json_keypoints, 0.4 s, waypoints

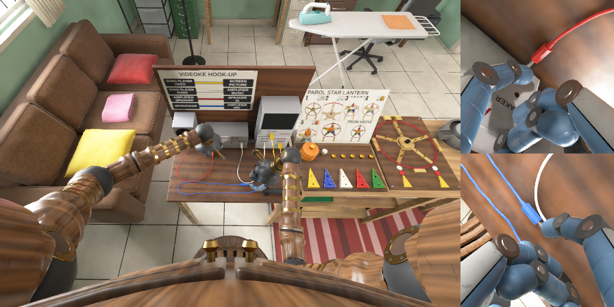R 482 -115 57, 0 45 -89, 0 -89 -45, 0, tips 0 23 145, 20 0 179, 0 -24 102, -20 0 179. L 667 109 69, 31 1 -95, -95 1 -31, 0, tips 0 -22 146, 20 0 179, 0 24 103, -20 0 179. Base. Head 0 60. Camera 102 1 1009, 49 0 -87, 0 -100 0
{"right": {"points": [482.0, -169.2, 164.1, 481.8, -106.3, 61.4, 481.8, -124.2, 52.4], "thumb": [0.0, 22.5, 144.7], "index": [20.1, 0.0, 178.8], "middle": [0.0, -24.3, 102.3], "ring": [-20.2, 0.1, 179.0]}, "left": {"points": [629.1, 108.6, 183.2, 657.1, 109.6, 66.1, 676.1, 109.4, 72.4], "thumb": [0.0, -22.2, 146.1], "index": [20.0, -0.3, 179.2], "middle": [0.0, 24.5, 102.7], "ring": [-20.4, -0.4, 178.8]}, "base": [0.0, 0.0, 0.000], "head": [0.000, 1.050]}

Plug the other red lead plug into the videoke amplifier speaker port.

{"right": {"points": [482.1, -169.3, 164.1, 481.8, -106.4, 61.4, 481.9, -124.3, 52.4], "thumb": [0.0, 28.5, 138.3], "index": [20.1, 0.5, 178.6], "middle": [0.0, -24.8, 110.1], "ring": [-20.3, 0.4, 178.8]}, "left": {"points": [627.6, 99.9, 156.6, 658.7, 102.4, 40.3, 677.5, 103.2, 47.1], "thumb": [0.0, -28.1, 139.4], "index": [20.2, -0.1, 179.0], "middle": [0.0, 25.5, 111.3], "ring": [-20.3, -0.2, 178.9]}, "base": [-0.1, 0.0, 0.000], "head": [0.003, 1.050]}
